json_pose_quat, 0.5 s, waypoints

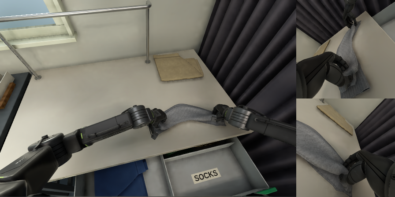R 462 -337 795, 3 -1 -100, 98 -19 3, 21, tips 12 26 104, 17 60 105, 3 59 105, -10 55 102, -23 56 92. L 425 -55 795, 3 -3 -100, -66 75 -4, 23, tips 13 -25 104, 18 -60 105, 4 -60 105, -11 -56 102, -24 -57 92. Base. Head 0 53. Camera 127 -2 1391, 60 0 -80, 0 -100 0
{"right": {"position": [0.462, -0.337, 0.795], "rotation": [0.014, 0.770, 0.638, 0.009], "gripper": 0.021, "thumb": [0.012, 0.026, 0.104], "index": [0.017, 0.060, 0.105], "middle": [0.003, 0.059, 0.105], "ring": [-0.010, 0.055, 0.102], "little": [-0.023, 0.056, 0.092]}, "left": {"position": [0.425, -0.055, 0.795], "rotation": [0.008, -0.353, 0.935, -0.020], "gripper": 0.023, "thumb": [0.013, -0.025, 0.104], "index": [0.018, -0.060, 0.105], "middle": [0.004, -0.060, 0.105], "ring": [-0.011, -0.056, 0.102], "little": [-0.024, -0.057, 0.092]}, "base": [0.000, 0.000, 0.000], "head": [-0.001, 0.921]}

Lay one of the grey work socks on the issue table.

{"right": {"position": [0.475, -0.130, 0.795], "rotation": [0.014, 0.664, 0.748, 0.014], "gripper": 0.022, "thumb": [0.013, 0.025, 0.104], "index": [0.017, 0.061, 0.106], "ring": [-0.010, 0.056, 0.102], "little": [-0.023, 0.057, 0.092]}, "left": {"position": [0.354, 0.129, 0.794], "rotation": [0.008, -0.491, 0.871, -0.013], "gripper": 0.024, "thumb": [0.013, -0.022, 0.105], "ring": [-0.011, -0.055, 0.102]}}
